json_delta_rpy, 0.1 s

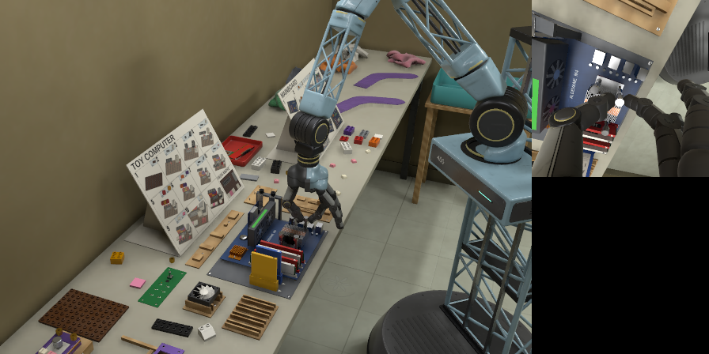R 550 -120 77, -2 1 -100, -93 38 2, 10, tips 0 -19 175, 30 95 176, 0 15 178, -30 96 176. Camera 1098 1171 1015, -27 -82 -50, -95 30 1

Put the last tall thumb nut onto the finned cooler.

{"arm": {"position": {"x": -0.1, "y": 0.2, "z": -2.8}, "grip": 0.00}}
